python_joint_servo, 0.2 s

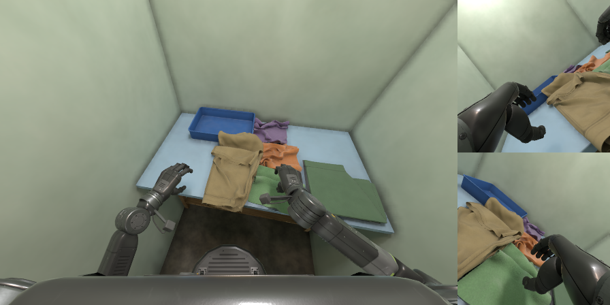R joints 0 43 -36 135 -15 -73 61, 374 -201 122, 35 -3 -94, 93 -9 35, 50, tips 14 14 124, 21 79 126, 4 80 126, -12 80 122, -28 82 109. L joints -24 15 1 128 48 -31 -33, 376 169 131, 58 -28 -77, -70 32 -64, 55, tips 15 -12 124, 21 -82 125, 4 -82 125, -13 -82 122, -27 -85 109. Torso joints 380. Base. Head 0 50. Camera 66 -1 667, 64 0 -77, 0 -100 0
right.servo_j([-0.002, 0.743, -0.634, 2.362, -0.265, -1.278, 1.066])
right.gripper.move(0.050)
right.move_thumb(0.014, 0.014, 0.124)
right.move_index(0.021, 0.079, 0.126)
right.move_middle(0.004, 0.080, 0.126)
right.move_ring(-0.012, 0.080, 0.122)
right.move_little(-0.028, 0.082, 0.109)
left.servo_j([-0.412, 0.263, 0.025, 2.231, 0.841, -0.549, -0.575])
left.gripper.move(0.055)
left.move_thumb(0.015, -0.012, 0.124)
left.move_index(0.021, -0.082, 0.125)
left.move_middle(0.004, -0.082, 0.125)
left.move_ring(-0.013, -0.082, 0.122)
left.move_little(-0.027, -0.085, 0.109)
torso.move(0.380)
base.move(0.000, 0.000, 0.000)
head.move(-0.001, 0.874)

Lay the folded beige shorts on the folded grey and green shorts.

right.servo_j([-0.027, 0.685, -0.692, 2.380, -0.380, -1.300, 1.060])
right.gripper.move(0.053)
right.move_thumb(0.015, 0.013, 0.124)
right.move_index(0.021, 0.081, 0.126)
right.move_middle(0.004, 0.082, 0.126)
right.move_ring(-0.012, 0.081, 0.122)
right.move_little(-0.028, 0.084, 0.109)
left.servo_j([-0.419, 0.258, 0.024, 2.233, 0.837, -0.564, -0.584])
left.gripper.move(0.058)
left.move_thumb(0.015, -0.010, 0.124)
left.move_index(0.021, -0.084, 0.125)
left.move_middle(0.004, -0.084, 0.125)
left.move_ring(-0.013, -0.084, 0.122)
left.move_little(-0.027, -0.087, 0.109)
head.move(-0.003, 0.873)
